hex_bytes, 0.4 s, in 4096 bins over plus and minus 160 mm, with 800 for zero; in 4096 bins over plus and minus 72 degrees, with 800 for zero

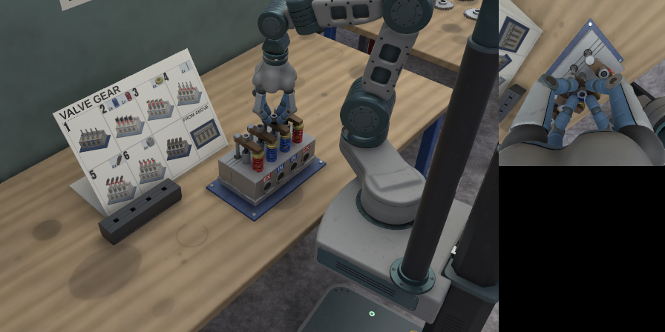R 56 801 1097, 0 100 0, 71 0 -70, 25, tips 0 -22 157, 22 0 157, 0 22 157, -22 0 157. Base. Camera 996, -1 67 75, 100 1 0

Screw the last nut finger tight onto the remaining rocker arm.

8008008007FF802978E828008418017C58008018007B8801839800801800800800
